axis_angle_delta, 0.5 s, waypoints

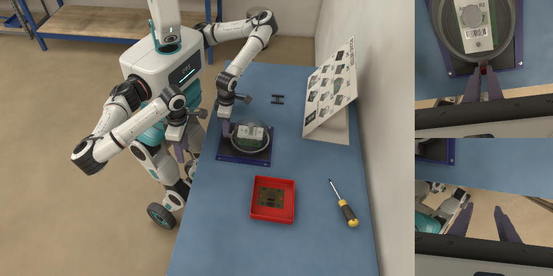R 321 -270 179, 0 0 -100, 39 -92 0, 50. L 338 -9 67, 0 0 -100, 38 -92 0, 13. Base. Camera 830 -787 1057, -40 53 -75, 82 56 -5

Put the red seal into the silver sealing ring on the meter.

left position: 0.0 0.0 -1.0; rotation: -0.42 -0.79 -0.44 0.1; gripper: 0.0
base: 0.0 0.0 0.0
